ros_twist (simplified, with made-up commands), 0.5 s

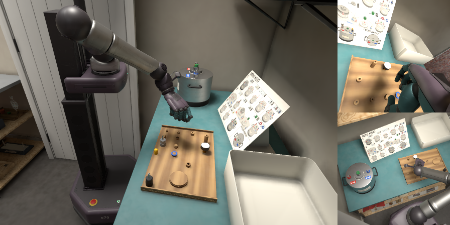R 415 -257 908, 3 0 -100, 69 -72 3, 21, tips 17 22 106, 17 72 108, 6 44 74, -10 40 66, -22 40 59. Base. Camera 290 -996 1394, 9 85 -51, 100 -8 4

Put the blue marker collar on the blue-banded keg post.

twist: {linear: {x: -0.049, y: -0.147, z: -0.132}, angular: {x: -0.01, y: 0.01, z: -0.47}}
gripper: {position: 0.021}
thumb: {thumb_x: 0.000, thumb_y: 0.000, thumb_z: 0.000}
index: {index_x: 0.000, index_y: 0.000, index_z: 0.000}
middle: {middle_x: 0.000, middle_y: 0.000, middle_z: 0.000}
ring: {ring_x: 0.000, ring_y: 0.000, ring_z: 0.000}
little: {little_x: 0.000, little_y: 0.000, little_z: 0.000}
cmd_vel: {linear: {x: 0.000, y: 0.000}, angular: {z: 0.000}}
